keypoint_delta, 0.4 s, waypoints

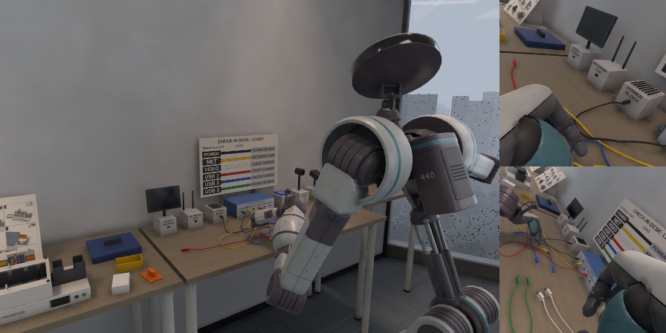R 569 334 1670, -17 98 6, -98 -17 6, 9, tips 24 37 133, 26 79 135, 9 54 93. L 52 568 1498, -14 66 74, 98 -3 21, 9, tips 21 -37 153, 23 -79 155, 9 -54 93. Base. Camera 1425, 0 18 98, 100 0 0

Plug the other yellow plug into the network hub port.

R499500500t500500500i501500500m500500500 L489528518500502499492501496t501500500i500500500m500500501
